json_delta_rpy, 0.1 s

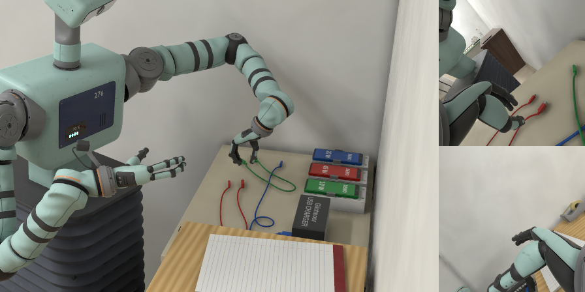R 430 -94 331, -1 99 10, 100 0 6, 81, tips 13 -10 103, 18 89 104, 3 90 105. L 330 377 106, 3 13 -99, 89 44 8, 21, tips 13 -22 104, 18 -56 105, 4 -56 105. Base. Camera 1261 -1042 955, -53 73 -43, 81 59 2

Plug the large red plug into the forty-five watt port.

{"left": {"position": {"x": -4.0, "y": 3.8, "z": -7.9}, "rotation": {"roll": 0.5, "pitch": 1.4, "yaw": 2.9}, "grip": 0.27}}
